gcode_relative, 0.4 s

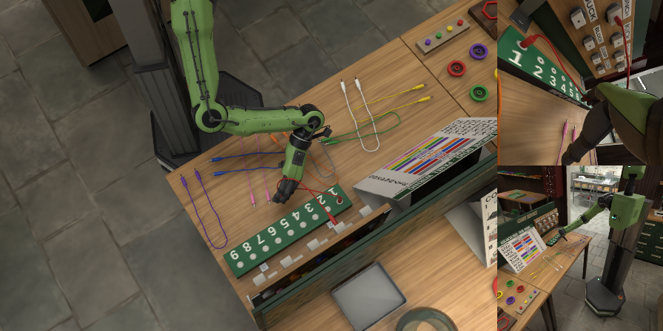R 226 -550 895, -52 -6 -85, -15 -98 16, 96, tips 15 -12 123, 22 109 123, 3 111 124, -11 112 120. Base. Camera 130 -1115 2512, 0 36 -93, 99 -16 -6

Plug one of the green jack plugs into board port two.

G91 G1 X11.6 Y-0.5 Z16.1 A-0.8 B-1.3 C2.5 S96.0
M100 (index) -0.1 -2.2 0.2
M100 (middle) 1.4 -2.6 1.1
M100 (ring) -1.0 -0.4 0.7
